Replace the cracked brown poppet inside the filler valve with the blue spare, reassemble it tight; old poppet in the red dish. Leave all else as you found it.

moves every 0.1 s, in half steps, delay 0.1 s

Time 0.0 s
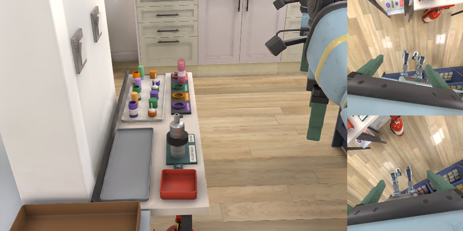C530 R585594470500600499533500594110e629571525 L565590390500600501533499594110e568573323

hold
B503498500
B510492500
B520485500
B530478500
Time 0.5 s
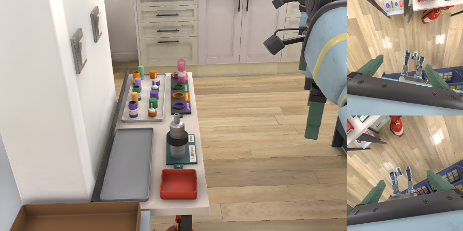C530 R584593472500600500533500594110e628570527 L563590392500600501533499594110e567573324

B538473499
B543469499
B545467499
B545466500
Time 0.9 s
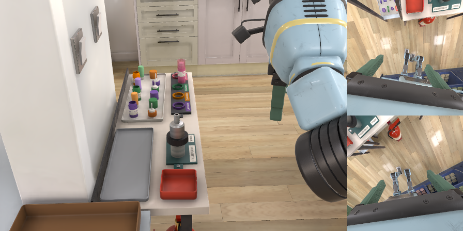C530 R570594493500600500533500594110e615571547 L549590412500600501533499594110e552573345

B542469500
B537473500
B529478499
B520485500
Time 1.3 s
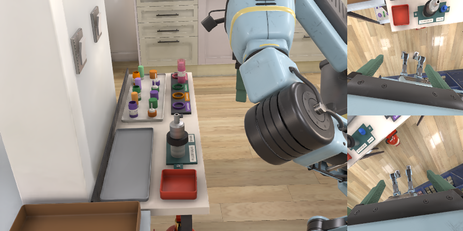C530 R559594508500600499533501594110e605571561 L539590428500600500533500594110e543573359

B510492500
hold
hold
hold
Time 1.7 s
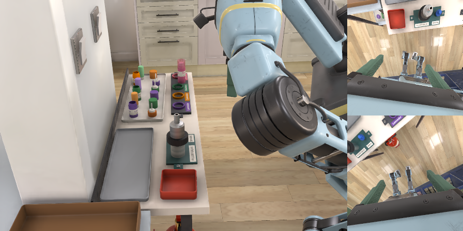C530 R557594512500600499533501594110e602571567 L536590432500600501533500594110e539573365

hold
hold
hold
hold
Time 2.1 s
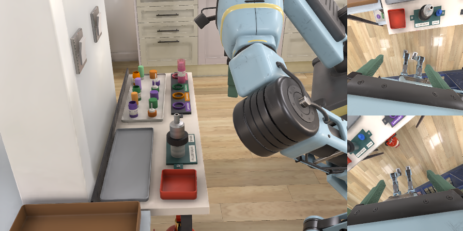C530 R557594512500600500533500594110e602571566 L537590432500600501533499594110e539573364

L486510511500504500472
L470520526500508500500
L454532541500510500500
L446538548500512500500
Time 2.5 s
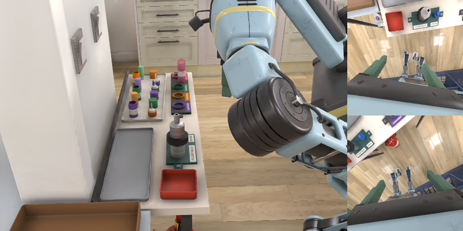C530 R557594512500600500533500594110e602571567 L532593435500600501537499593086e538574367

L440542553500514500500e476516545
L438542554500516500500e478514547
L438542554500516502500
L438542554500516502500
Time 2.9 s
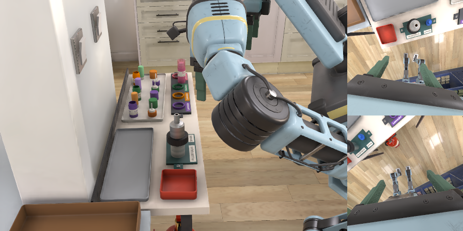C530 R557594512500600500533500594110e602570567 L518602448500600500548500588082e531578379

L438542554500514500500
L442540551500514500500
L454532541500512502500
L468522528500508502500
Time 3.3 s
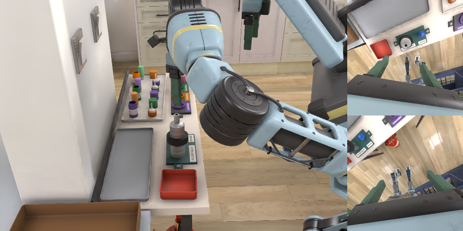C530 R557594512500600500533500594110e602571567 L507610458501600500556500583082e528582388

L484510515
L495504505
hold
hold
L496520499500510500500
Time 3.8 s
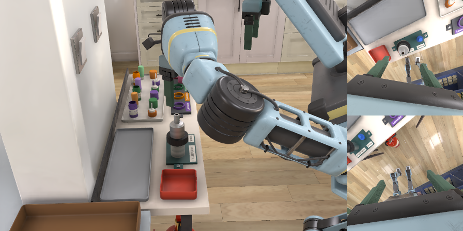C530 R557594512500600500533500594110e602571567 L504612461500600500558500582082e526584392

L493542497500522500500e494516487
L491558497500528500500
L491564497500532500500
L493570497500534500500
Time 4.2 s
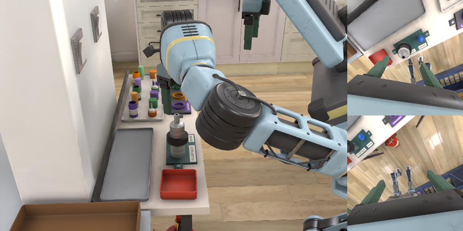C530 R557594512500600500533500594110e602570567 L502621460500600500570500571082e524589390

L496570499500534500500
L498568500502534500500
L500562500500532500500
L500550500500524500500
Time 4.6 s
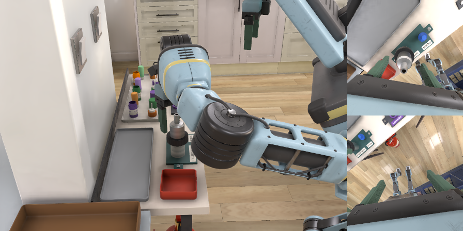C530 R557594512500600499533500594110e602570567 L501636460500600500586500551082e522598387

L500538500500518500500
L500520500
L500506500
hold
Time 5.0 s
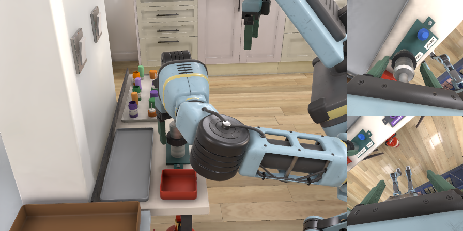C530 R557594512500600499533500594110e602570567 L501643460500600500591500542082e521601387

hold
L500500500500500500460
L500500500500500500460
L500500500500500500460
L502500500500500498460
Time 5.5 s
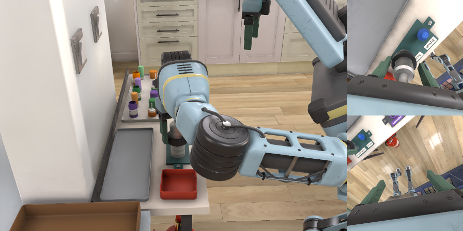C530 R557594512500600499533500594110e602570567 L501643460499600500591501542064e521601387

L506500501500502498490
L504500501502502498490
L506498501502486498490
L507498503500460498500e502490502
L507498503500430498500
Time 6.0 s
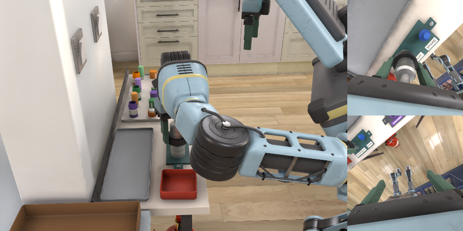C530 R557594512500600499533500594110e602570567 L501643460499600500589501545060e521601387

L507498503502404498500
L507498503502390500500e504486497
L505498503500386500500
L505498503502388500500
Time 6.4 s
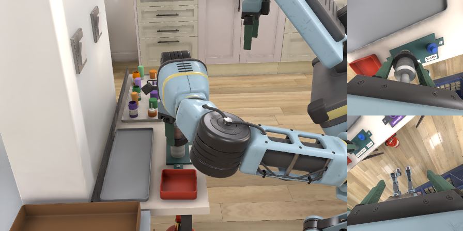C530 R557594512500600499533500594110e602570567 L501643460499600500546501589060e522598387

L505498503502388500500
L505498503500388500500e506484497
L505498503500388500500
L504498501500388500500
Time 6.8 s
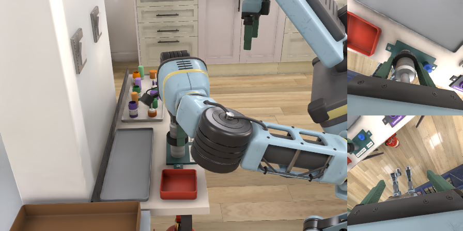C530 R557594512500600499533500594110e602571567 L501643460500600500457500590060e523595387

L504498501500388500500e506482499
L504498501500388502500
L504498501500388502500
L504498501500388500500
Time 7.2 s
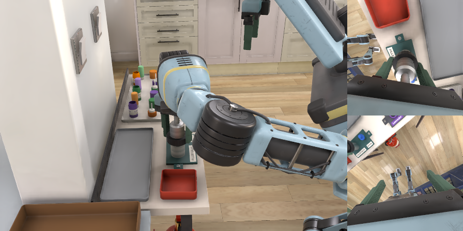C530 R557594512500600499533500594110e602571567 L501643460500600500405500531060e524592387

L504498501498388500500e508478501
L504498499498388500500
L504498499498388500500
L506500499498388500500
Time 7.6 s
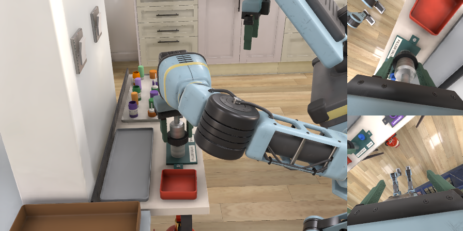C530 R557594512500600500533500594110e602570567 L501643460500600501408501461060e525589387

L506500499498388500500e509478503
L506500499498388500500
L506500499498388500500
L506500499498388498500
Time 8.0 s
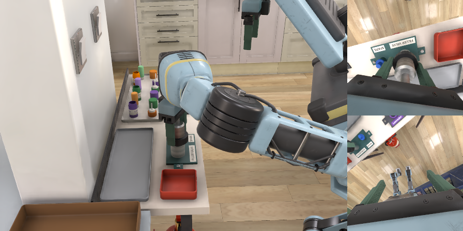C530 R557594512500600500533500594110e602570567 L500643460500600501476501403060e526585387

L506500499498388498500e512474508
L506500499498388498500
L506500499498388498500
L506500501498388498500
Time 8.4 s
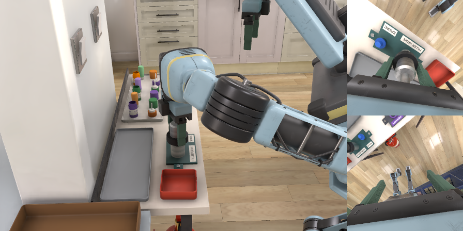C530 R557594512500600499533500594110e602571567 L500643460499600501545501411060e528581388

L506500501498386498500e514472512
L506500501498396498500e508484511
L506500501500416498500e494510501
L506500501500444498500e489522494
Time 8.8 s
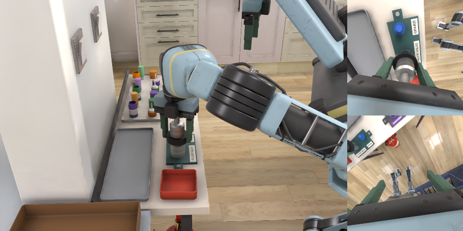C530 R557594512500600500533500594110e602571567 L501643460499600500597501477060e530578389

L506500501500472498500
hold
hold
L506500501500500498513
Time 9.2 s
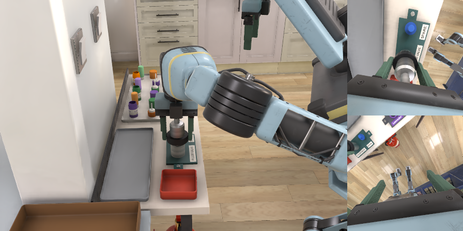C530 R557594512500600499533500594110e602571567 L501643460499600500600501496060e529579388

hold
hold
hold
L498500500500504498500
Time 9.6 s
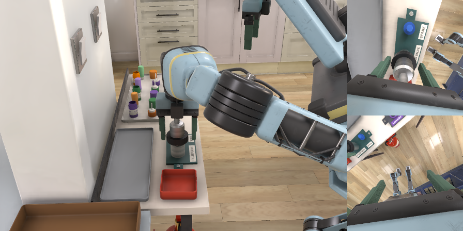C530 R557594512500600499533500594110e602571567 L502642460499600500600501496073e529579388

L498500500500526498500
L500500500500554500500
L500500500500582500500
L500500500500600500500
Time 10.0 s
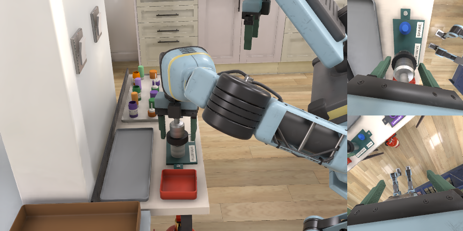C530 R557594512500600499533500594110e602571567 L501643460500600500597500476073e528581388

L500502500500608500500
L500500500500610500500
L500500500500610500500e493516497
L500500500502608500500
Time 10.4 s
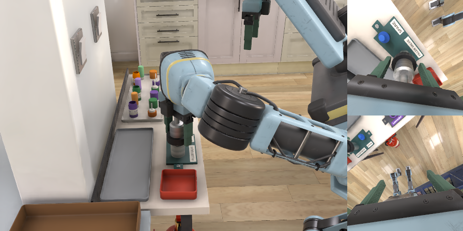C530 R557594512500600499533500594110e602571567 L501643460500600500553500415073e526586387

L500500500502608500500
L498502500500610500500
L498502500500610500500e496510501
L500502500500610500500
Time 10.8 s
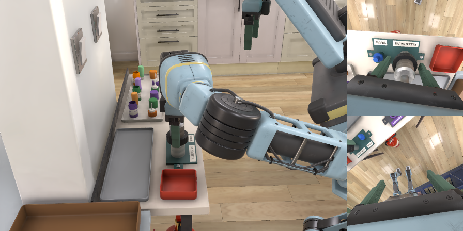C530 R557594512500600500533500594110e602571567 L501643460500600500466500406073e524590387

L500500500500610500500
L500500500500610500500
L500500500500608500500
L500500500500608500500
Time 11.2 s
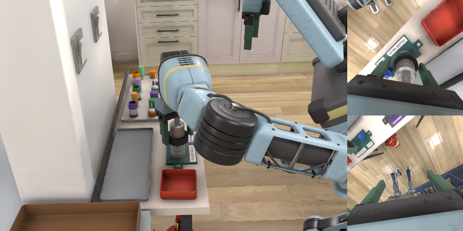C530 R557594512500600500533500594110e602571567 L501643460500600500413500451073e524593386

L500502500500610500500e496512501
L500502500500610498500
L500500500500610498500
L498502502500610500500e498512498
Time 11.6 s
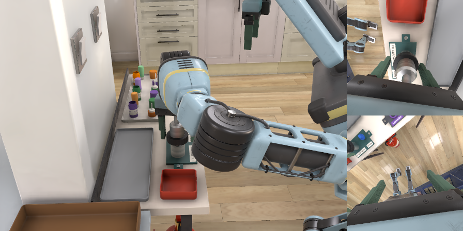C530 R557594512500600500533500594110e602570567 L501643460500600500408500539073e522597387

L500500502500610500500
L500500500500610500500
L500500500500608500500
L500502500500608500500e498508500
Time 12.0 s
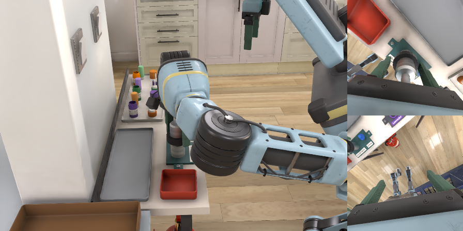C530 R557594512500600499533500594110e602570567 L501643460500600500455500589073e522599387

L500502500500610500500
L500500500500610500500
L500500500500610498500
L498500500500606498500e499504504
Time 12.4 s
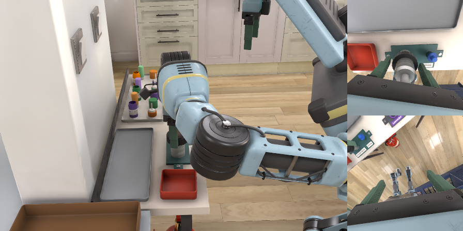C530 R557594512500600499533500594110e602570567 L501643460499600500534500594073e521601387

L498502500500592500500
L500500500500570500500
L502500500500540500500
hold
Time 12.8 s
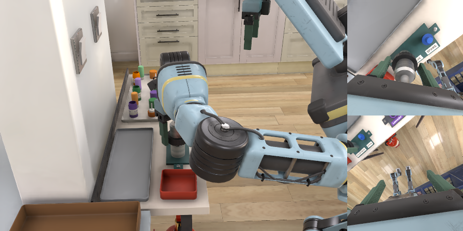C530 R557594512500600499533500594110e602571567 L501643460500600500585500553073e521602387

L500500500500502500500
hold
hold
L500500500500500500460
L500500500500500500460
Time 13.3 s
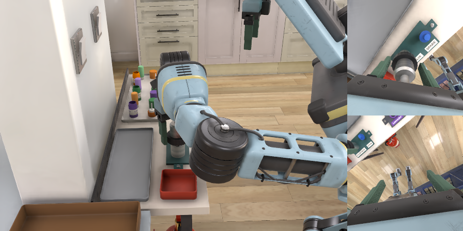C530 R557594512500600499533500594110e602571567 L501643460500600500588500547073e521603387

L500500500500500500460
L502500502500500500490
L502500502500496500490
L502500502500472500490
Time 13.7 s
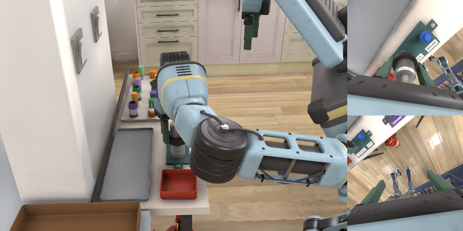C530 R557594512500600500533500594110e602571567 L501643460500600500588500547059e521602387

L502500502500446500500
L502500500500418500500
L502500500500398500500e503488495
L502500500500390500500
